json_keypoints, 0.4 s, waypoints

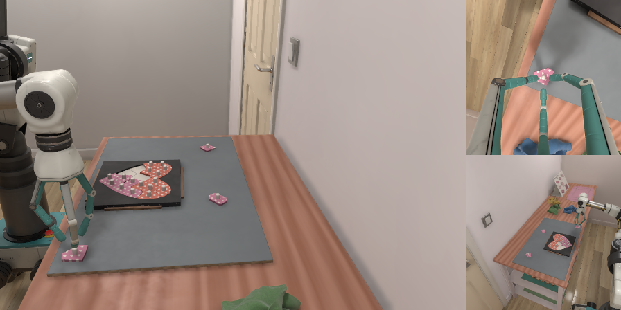R 400 -700 58, 0 0 -100, 99 -11 0, 29, tips 0 -20 200, 18 11 200, -18 11 200. Base. Camera 626 -1348 535, 14 90 -42, 99 -14 4
{"arm": {"points": [399.5, -699.7, 178.2, 375.7, -697.1, 58.1, 424.0, -702.7, 58.3], "thumb": [0.0, -19.7, 199.9], "index": [18.4, 10.5, 199.5], "middle": [-18.4, 10.8, 199.7]}, "base": [0.0, 0.0, 0.000]}

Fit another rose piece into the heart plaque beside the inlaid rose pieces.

{"arm": {"points": [399.0, -701.0, 148.9, 381.4, -699.1, 28.8, 417.6, -703.2, 29.0], "thumb": [0.0, -12.4, 199.3], "index": [11.5, 7.0, 199.1], "middle": [-10.9, 6.7, 199.3]}, "base": [0.0, -0.1, 0.000]}
